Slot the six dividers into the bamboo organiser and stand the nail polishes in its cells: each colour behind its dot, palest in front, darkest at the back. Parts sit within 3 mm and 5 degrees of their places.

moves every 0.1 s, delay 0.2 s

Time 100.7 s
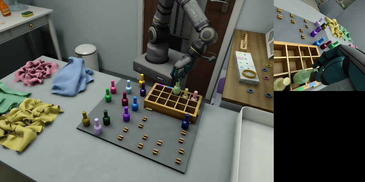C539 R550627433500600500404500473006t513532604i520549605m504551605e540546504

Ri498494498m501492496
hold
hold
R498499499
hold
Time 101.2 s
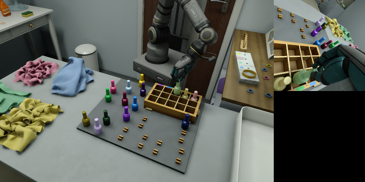C539 R550627433500600500404500473006t513531604i520549605m505551605e540546504

hold
hold
hold
R500497500502501502500
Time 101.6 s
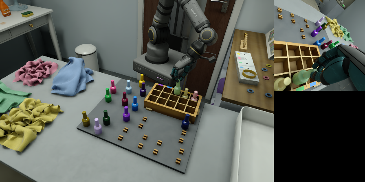C539 R550627432500600500404500473006t513531604i520549604m506551605e540546503

R500498500504501504500
R500512500504500504500
R499528500
R499532501
R499524501
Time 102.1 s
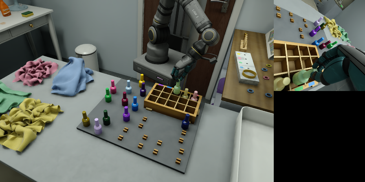C539 R550628432497600503404498473006t513531604i520549604m506551605e541546501

R499512501
R499504500499500500500
hold
hold
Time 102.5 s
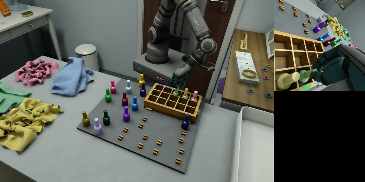C539 R550637433496600504404497473006t513531604i520549604m506551605e543548497

hold
R499501500t500506498i499498499m500496498
Rt500501500i500499500m500499500
Rt500499500i500501500m500501500
R499499500t500499500i500502500m500502500
R499492500t500498500i500503500m500503500
R498483500t500498500i500503500m500503500
